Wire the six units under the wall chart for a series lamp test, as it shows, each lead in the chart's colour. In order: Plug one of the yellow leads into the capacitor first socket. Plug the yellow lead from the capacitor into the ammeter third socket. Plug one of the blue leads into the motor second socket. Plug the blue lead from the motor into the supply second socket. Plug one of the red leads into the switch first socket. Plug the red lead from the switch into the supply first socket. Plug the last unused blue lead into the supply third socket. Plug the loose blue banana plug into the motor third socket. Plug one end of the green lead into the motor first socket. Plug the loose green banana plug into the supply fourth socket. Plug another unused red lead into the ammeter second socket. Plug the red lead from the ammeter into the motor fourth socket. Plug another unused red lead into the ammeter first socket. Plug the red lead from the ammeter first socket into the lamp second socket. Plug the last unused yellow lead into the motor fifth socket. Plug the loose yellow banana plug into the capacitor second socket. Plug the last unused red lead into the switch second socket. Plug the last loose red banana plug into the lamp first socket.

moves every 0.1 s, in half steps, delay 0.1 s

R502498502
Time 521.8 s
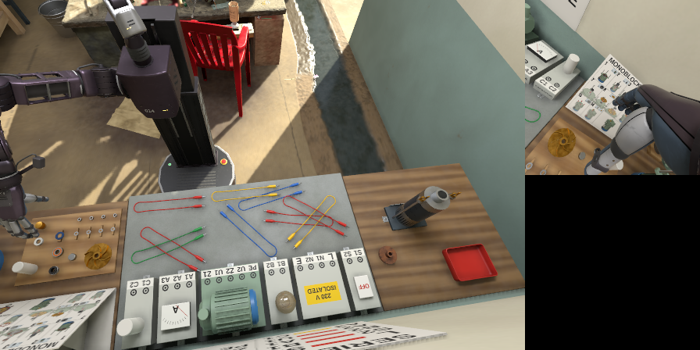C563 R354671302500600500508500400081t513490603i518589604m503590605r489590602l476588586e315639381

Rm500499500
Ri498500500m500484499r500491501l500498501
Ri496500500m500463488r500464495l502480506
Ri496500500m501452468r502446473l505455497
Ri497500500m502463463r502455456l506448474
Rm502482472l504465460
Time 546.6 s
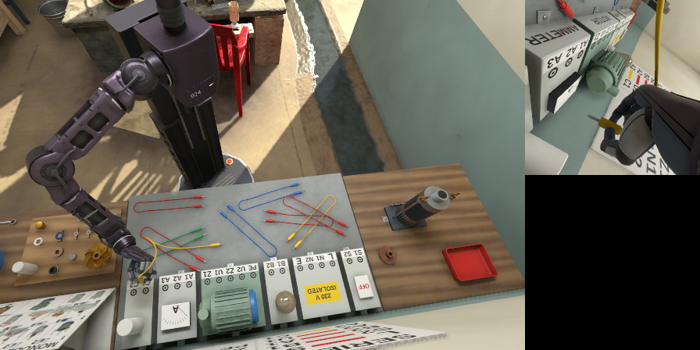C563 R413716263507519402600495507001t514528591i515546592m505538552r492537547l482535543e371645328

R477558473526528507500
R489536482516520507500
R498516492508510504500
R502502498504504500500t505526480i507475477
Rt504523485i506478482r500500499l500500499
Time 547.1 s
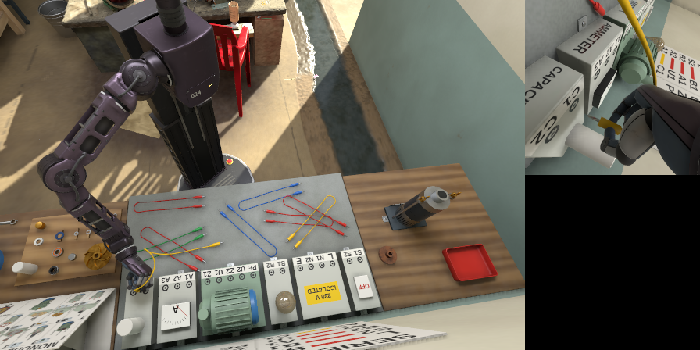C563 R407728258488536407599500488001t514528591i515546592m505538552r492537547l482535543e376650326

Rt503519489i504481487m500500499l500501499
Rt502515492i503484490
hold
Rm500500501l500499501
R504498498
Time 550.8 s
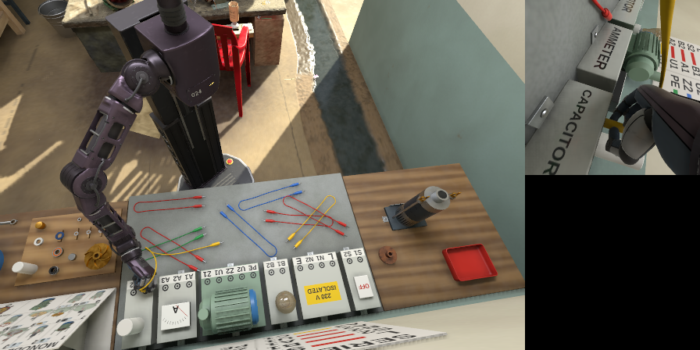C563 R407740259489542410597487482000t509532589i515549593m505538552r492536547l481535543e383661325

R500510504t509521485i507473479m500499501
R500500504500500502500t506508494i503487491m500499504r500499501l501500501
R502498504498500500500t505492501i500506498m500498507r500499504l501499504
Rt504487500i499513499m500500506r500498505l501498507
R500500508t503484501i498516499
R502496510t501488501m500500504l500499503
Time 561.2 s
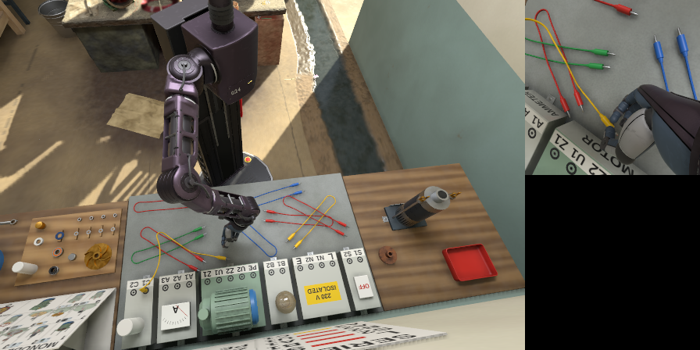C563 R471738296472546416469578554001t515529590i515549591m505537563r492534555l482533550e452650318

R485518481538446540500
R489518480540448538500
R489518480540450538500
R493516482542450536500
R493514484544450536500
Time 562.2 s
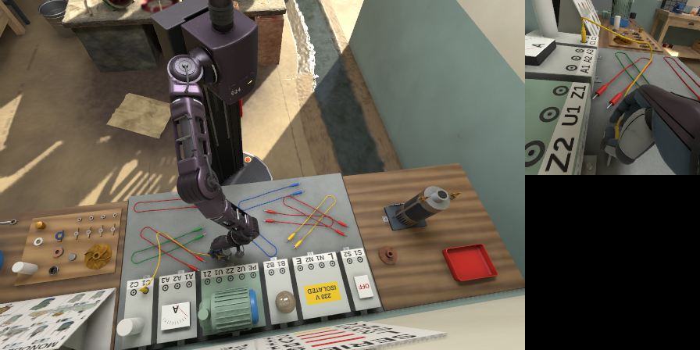C563 R467749287492587452402503521001t515529590i515549591m505537563r492534555l482533550e462656321

hold
R500498502
hold
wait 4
R500496502
hold
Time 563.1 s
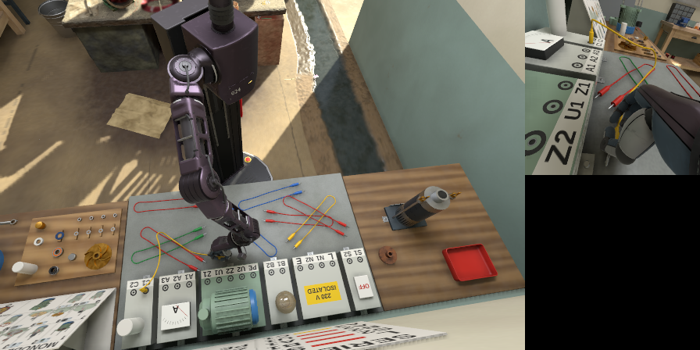C563 R467749287491588454402500518001t515529590i515549591m505537563r492534555l482533550e462656321

R500498502
hold
hold
R502502500
R502506498
R502512498498498498500
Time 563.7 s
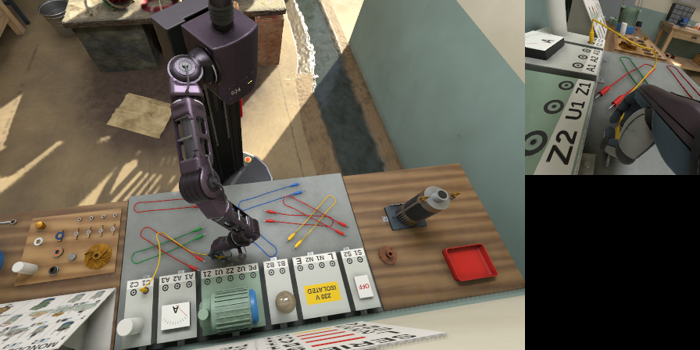C563 R467749287491588454402500518001t515529590i515549591m505537563r492534555l482533550e463657321

R502516498
R500520500
R500520502
R500518502
R500516502
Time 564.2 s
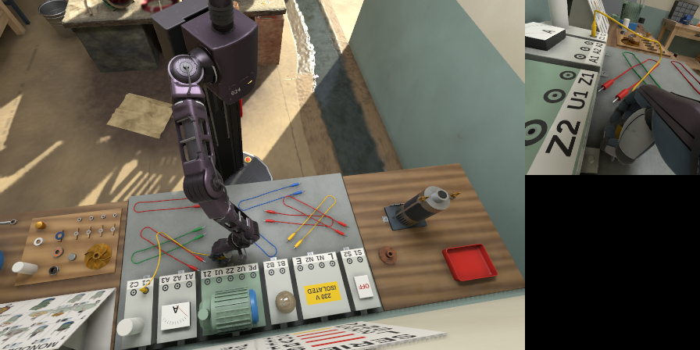C563 R467754286492588453401501517001t515529590i515549591m505537563r492534555l482533550e464662323

R499512512
R499506522
R497500528
R495494526
R497480518
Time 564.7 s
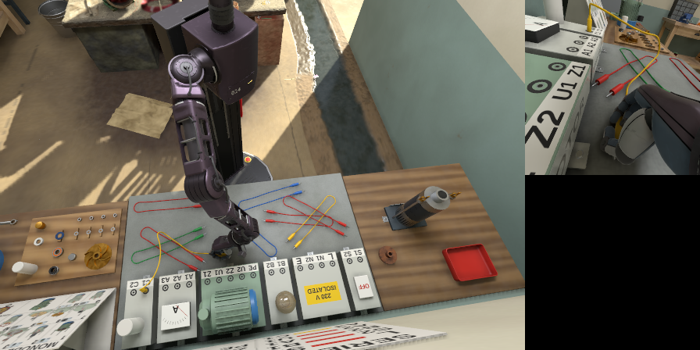C563 R467756290493588453401501517001t515529590i515549591m505537562r492534555l482533550e463662323

R498464506
R502456500
R500458500
R500472502
R500488502
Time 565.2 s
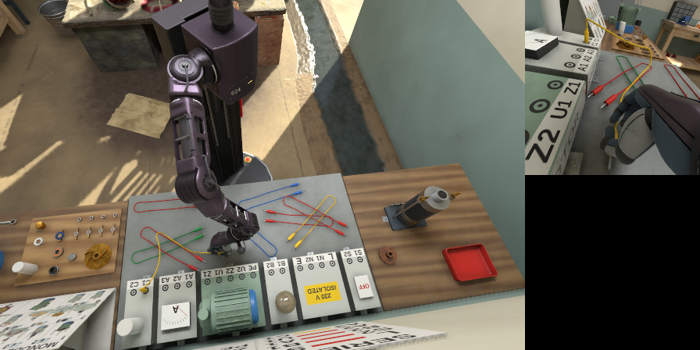C563 R466747291493588453401501517001t515529590i515549591m505537563r492534555l482533550e460654320

hold
hold
R500496502494506496500t499489500i498512500
R500494504488512493500t499487501i498513500
R500492506477522485500
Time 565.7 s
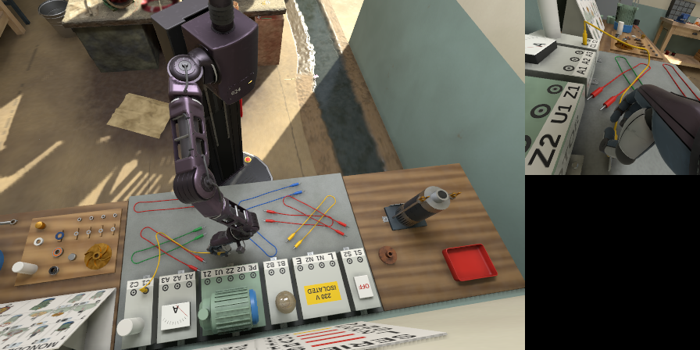C563 R466746291493586450402504521013t514522591i514557592m505537563r492534555l482533550e459654320

R500490506467530477500t499494500
R500486506459538472500i500502500
R500486506457542470500
R500488506457546468500
R500488506456548466500
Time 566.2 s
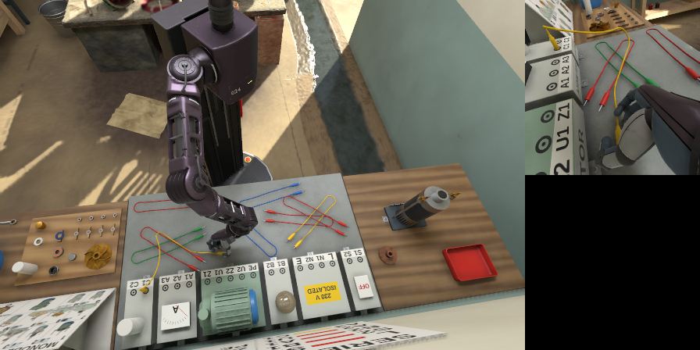C563 R466743291490567426419538545021t513516591i514562591m505537563r492534555l482533550e454653319

R502490506458546464500
R502490506458548462500
R502492506460548462500
R504492506462548462500
R504494504464550462500
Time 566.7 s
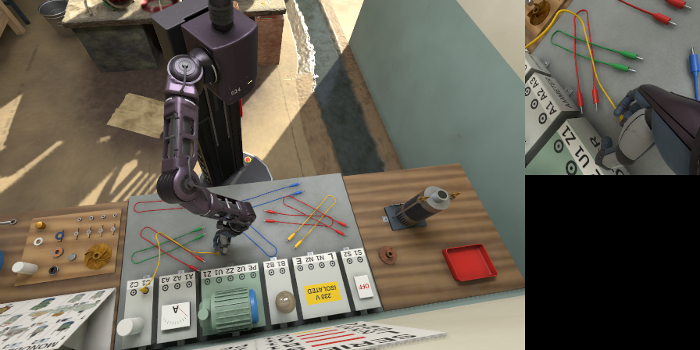C563 R466740292474543414460577550021t513516591i514563591m505537563r492534555l482533550e449653319

R504494504466550459500
R502496502468550459500
R502494502470550459500
R502496502472550459500
R504496502472550457500
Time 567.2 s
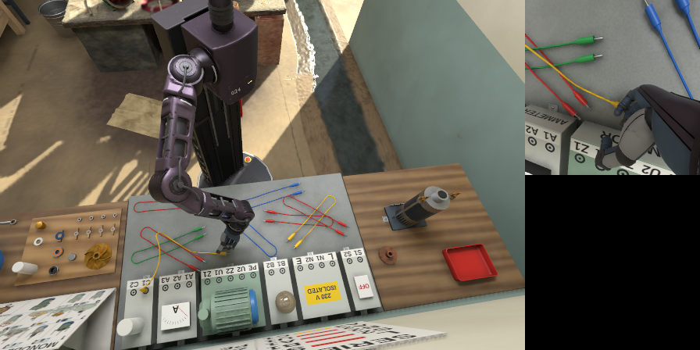C563 R466739292449534421512594533021t513516591i514563591m505537563r492534555l482533550e442655319

R504496502474550457500
R502496502474552455500
R502498500476552455500e474496503
R502498500478552453500
R502498500480550453500
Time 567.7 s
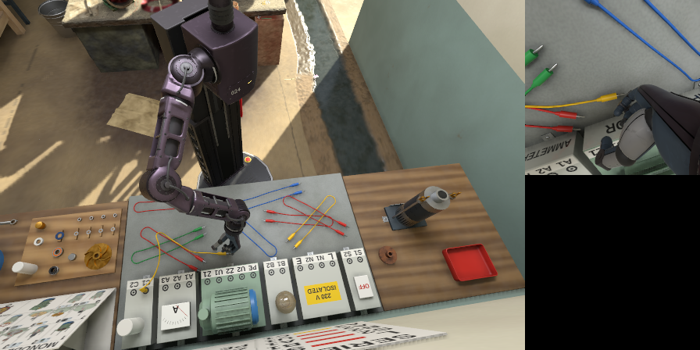C563 R467738292432543441555583496021t513516591i514563591m505537563r492534555l482533550e436655320

R500500502482550453500
R498500500484552453500
R498500500486552451500
R500500500488550450500
R498502500490550450500
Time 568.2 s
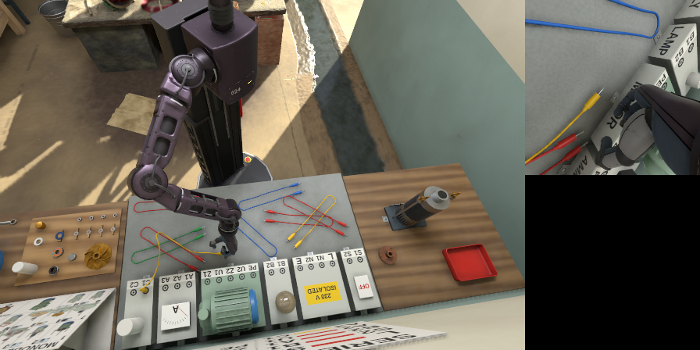C563 R466739293434566465574551456021t513516591i514563591m505537563r492534555l482533550e426655323

R496504500492552450500
R496504502492552448500
R496504502494550448500
R494506500496550448500
R494508500498550448500
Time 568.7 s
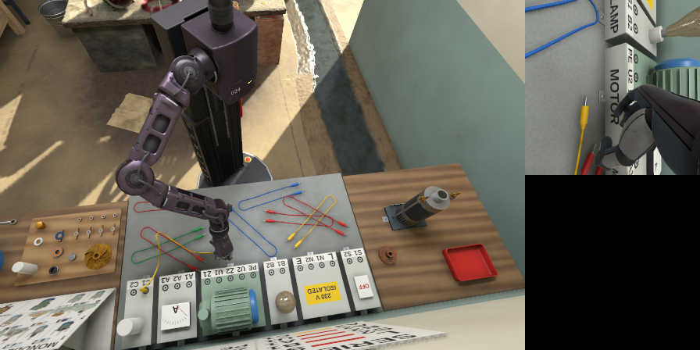C563 R466741293459590486561515422021t513516591i514563591m505537563r492534555l482533550e417655327

R494510502500548446500
R494510502502548446500
R494512502504548446500
R494514500506548446500e482502511
R494516502508546446500
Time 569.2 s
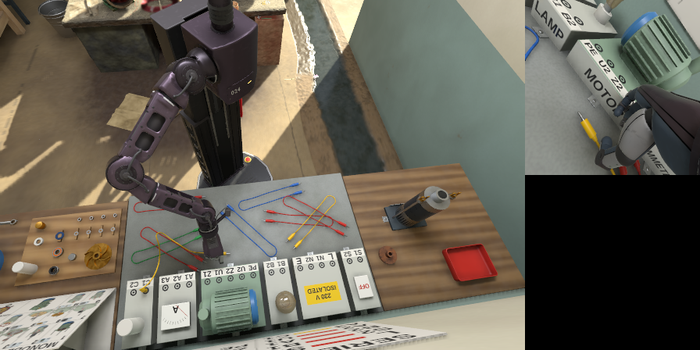C563 R466745294502600497525497403021t513516591i514563591m505537563r492534555l482533550e411656330

R494514500508544450500
R494514502508538456500
R496510502507528468500
R498506502505518478500
R500502502502510490500
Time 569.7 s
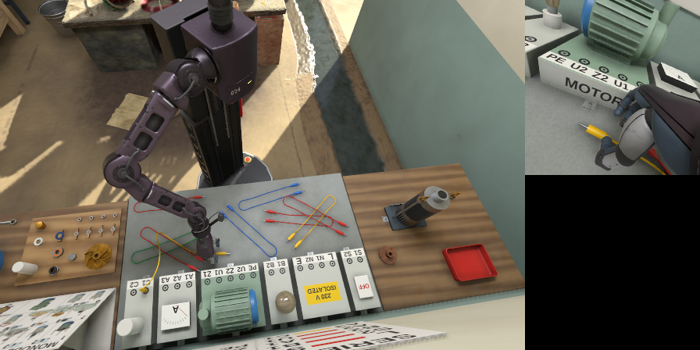C563 R465748294535593498495500400021t513516591i514563591m505537563r492534555l482533550e408658333

R502500502500504496500
R502500502
hold
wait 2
R506508500500496500500t501505500i501495500
R512518499500494500500
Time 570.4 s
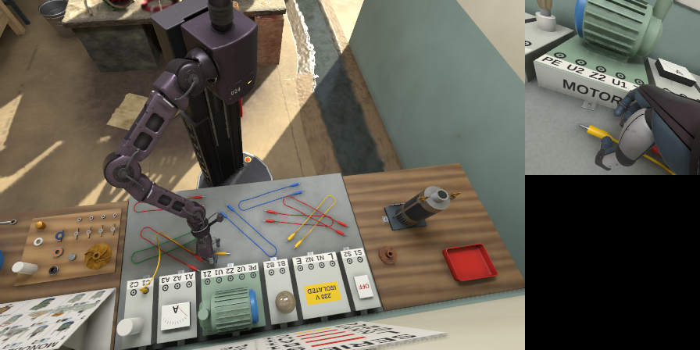C563 R465748294537593497493500400021t513516591i514563591m505537563r492534555l482533550e408659333

R514528499500492502500i500495500
R514532499500492502500t500503500i500495500
R510528502500494500500i500495500
R504520502500496500500i501495500
R502512502t500502500i500495500
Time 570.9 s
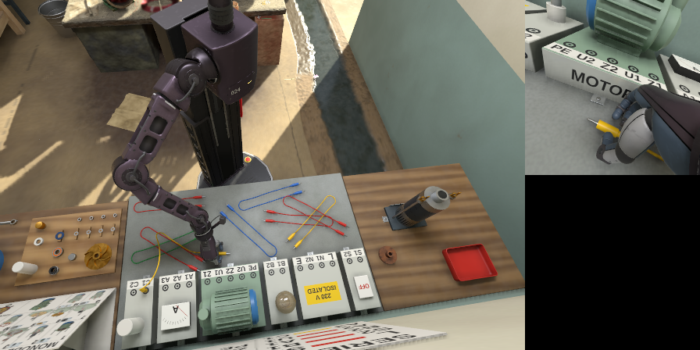C563 R468755293537593500500500400011t514522591i515554592m505537563r492534555l482533550e411665334

R502506502t501503500i501495500
Rt501504500i501495500
Rt501504500i501495500
R500500500t500504500i500495500
Rt500499499i500499499
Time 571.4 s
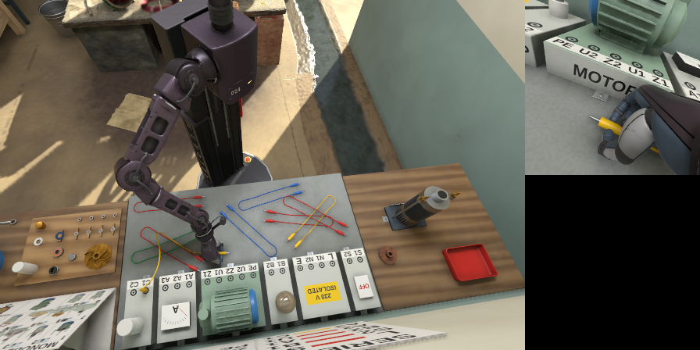C563 R468757293537593500500500400005t515525591i516548592m505536563r492534555l482533550e412665334

Rt501510495i502490494m500500498r500500499l500500499
Rt502520488i504482486m500500497r500500497l500500498
R502500502t503526482i505478480l501500498
Rt504525483i503479481m500500497l501500498
Rt504524484i504478482m500500497r500500498l501501498
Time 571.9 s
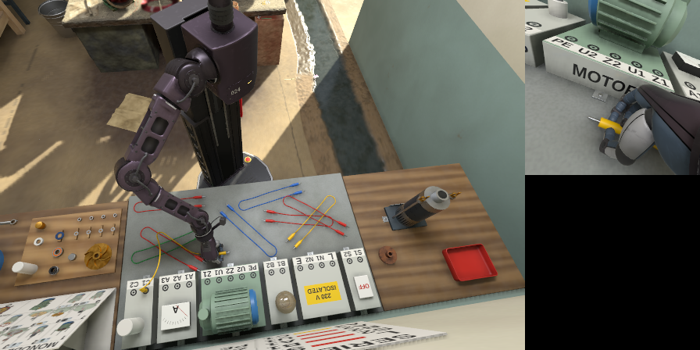C563 R468757293537593500500500400001t514528589i516546590m505537560r492534553l482533548e412665334

Rt504520489i504481487r500500498
Rt503515492i503485491m500500497r500500498l500500498
R502496502t503511494i502487493r500500498l500500498
R502492502m500500497r500500498
R500482500498500500500t503512494r500500498l500500498
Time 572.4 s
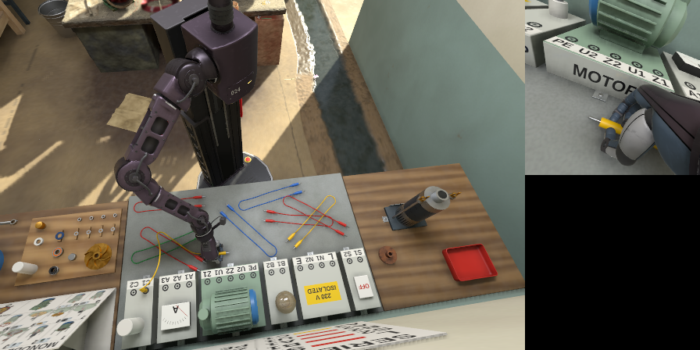C563 R468756293537593500500500400001t514528590i516546592m505537556r492534550l482533545e412665334

R500468500496498502500
R498452500490492508500m500501498r500501498l500501498
R494444498483484515500
R484438493471478521500
R475438487463472528500
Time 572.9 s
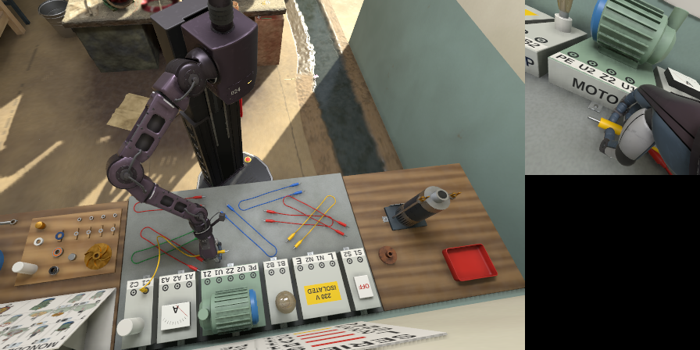C563 R467746292530595494508491401002t514527590i516546592m505538553r492534547l482534543e407657333

R463442480461468534500t503515493i503487491r499501500l500501500
R453446474460466538500t503517490i503484488
R445450468460468540500
R438456465460468540500t503520488i504483486r500501500
R434464459462468542500t503521487i504482485
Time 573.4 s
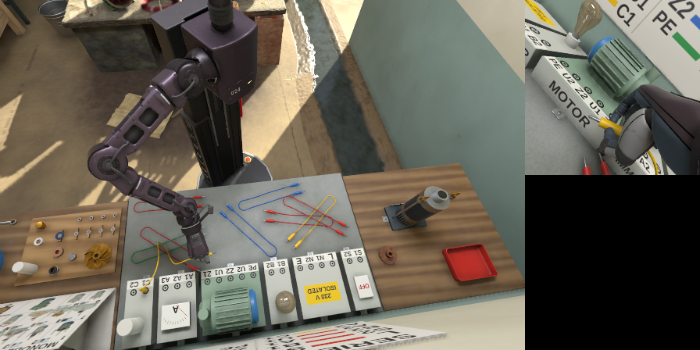C563 R454732285505593465542466416002t515527590i516546591m505538552r491535547l482535543e400647335

R432470457462470544500t504523485i505480483
R432476457464472544500t504525483i505478481
R434482457464472544500t504526482i506477479
R440490459466472546500
R444496460466472548500
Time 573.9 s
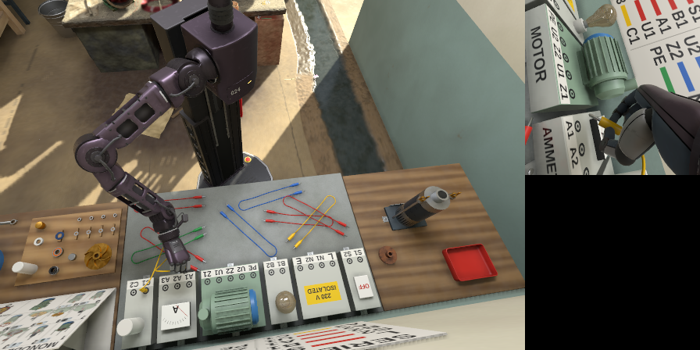C563 R436725272486574435575465444001t515528590i516546591m505538552r492536547l482535543e397642336

R452504462466472550500t504524484i506478481
R460512466468472549500t503520488i505481485m500501499r500501499l500500499
R473516471472474545500t502516491i503485489r500501498
R481518479476478539500t502512494i503488492e518532493
R489516486481484529500
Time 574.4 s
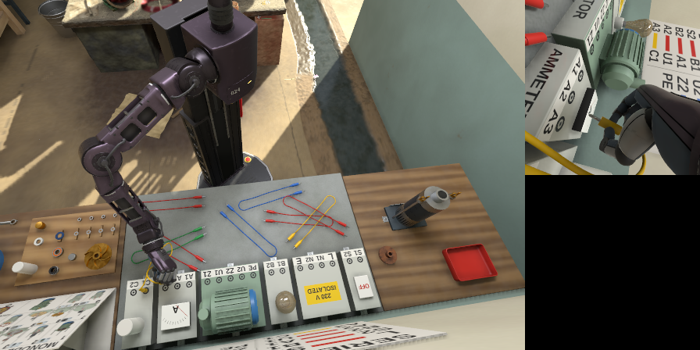C563 R425726262480545413596490472002t515528590i516546591m505539552r492537546l481535542e400649336

R498510492487490519500r500500501
R500504498494496510500
Rt501515493i503486492m500499501l500500501
R502498502
hold
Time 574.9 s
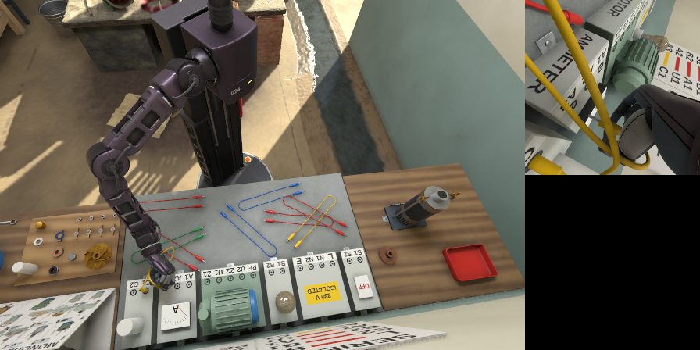C563 R424728261480536409598500479002t515527590i516546592m505538552r492537547l481535542e401651335

Rt502516491i504485490
Rt502517491i504484489
hold
hold
Rt502518490
hold
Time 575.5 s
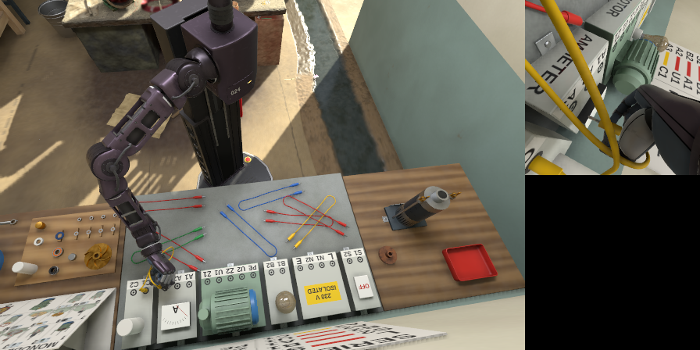C563 R424728261480536409598500479002t514527591i516546592m505538552r492537547l481535543e401651335

hold
R502504502500500498500
R502510502
R502518502498502496500
R502522502498502494500
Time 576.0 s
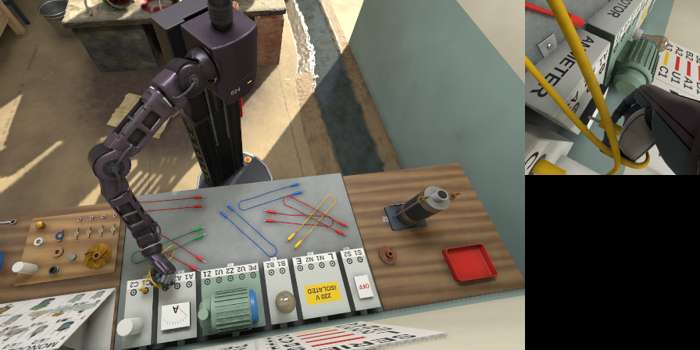C563 R424730261481536409598499479002t514527591i516546592m505538552r492537547l481535543e402652335

R502520502500502494500
R502514502500502496500
R500510502
R500508502
R502506500
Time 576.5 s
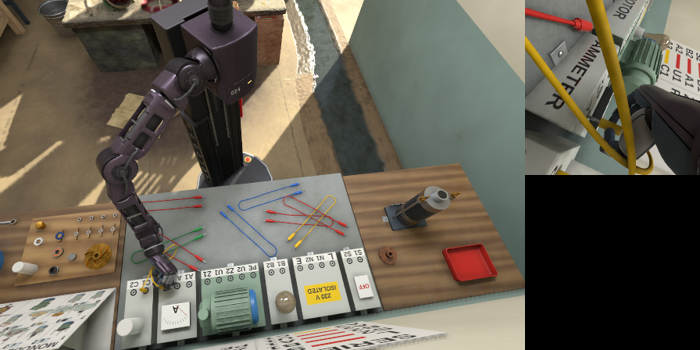C563 R424734261481536409597495477002t514527591i516546592m505538552r492537547l481535543e404658335

R504504500
hold
R502500502
hold
hold
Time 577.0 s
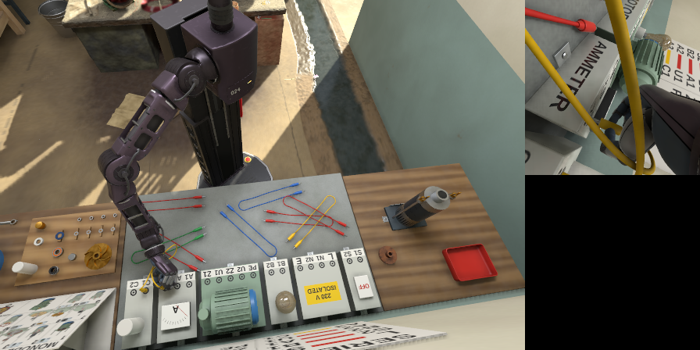C563 R424735261480536409597495477002t514527591i516546592m505538552r492537547l481535543e405659335

hold
R502502502
R500506504
R500512504502500500500
R498518504504500500500t504519489i504483487
R496524504506500500500t505521487i505480485
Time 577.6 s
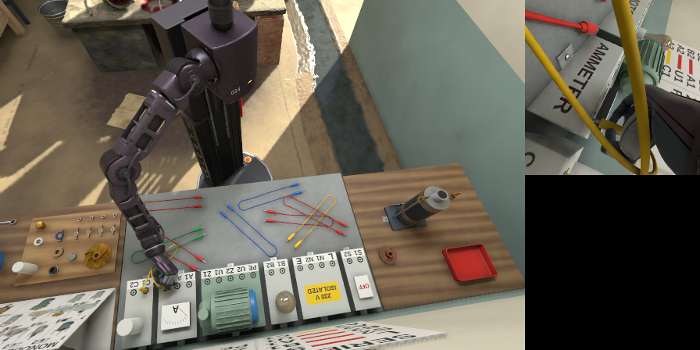C563 R424736261480536409597495477002t513528590i516546592m505538552r492537547l481535543e405660336

R494528504506500500500t505523485i505479483
R494528504506500500500t506525483i506477480
R494528506506500500500t507527481i507475477
R494526504
hold
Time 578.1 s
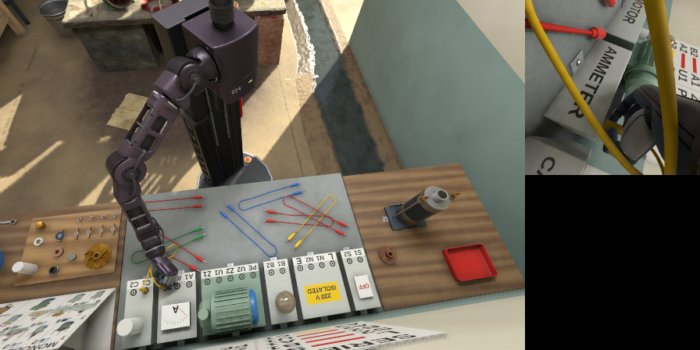C563 R423740261481539410597494477000t511530589i515548592m505538552r492537547l481535543e407663336

Rt508525482
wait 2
R500508502t504513492i503483490
R504500502500500500500t501500500i500499500
R504498502t500498500i500502500
R502500504t500496500i499504500
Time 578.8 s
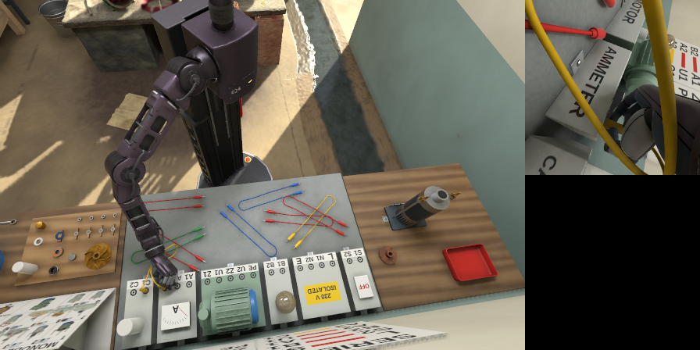C563 R423740261481540410597493476002t510529590i515549593m505538552r492537547l481535543e407663336

R502500508t501491500i499510499m500499502r500500501l500500501
R505496516t502485500i498515498m500499506r500498504l501498504
R507492524t502490501i499512499m500498506r500499503l500499503
R507490530i499505500m500499506r500498505l501498504
R507484530t501500500m500500505r500500503l500500503
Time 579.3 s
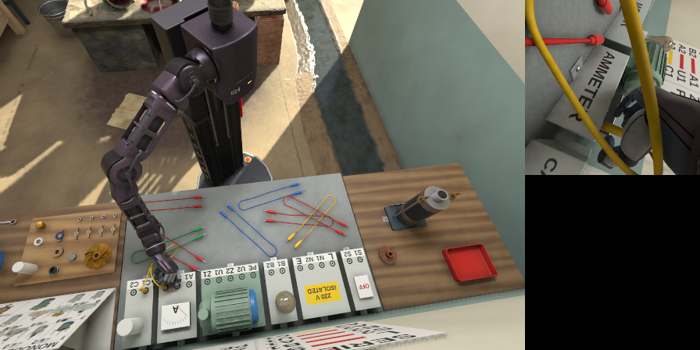C563 R424739265481540410597494476021t512516590i513564591m505536558r492535550l481534546e404660336

R507476526t501500500i500498500l500500501
R507476520m500501502r500500502l500500501
R505482514l500500501
R502490508r500499502l501499502
hold
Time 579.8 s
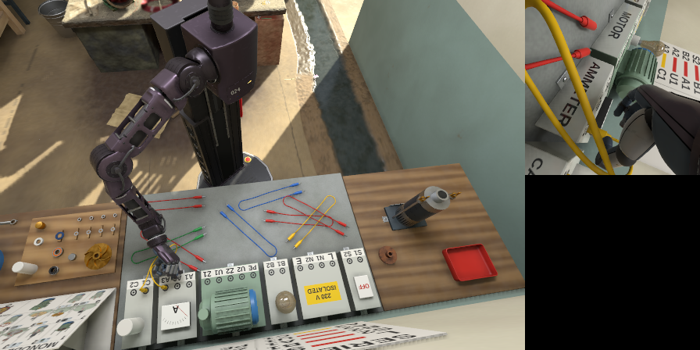C563 R425734270481540410597494476021t513516590i514562592m505536562r492535554l481533548e401654337

hold
hold
R504494508506496504500r500500501
R511488518516490505500
R522482535531482511500
R532480555545474514500
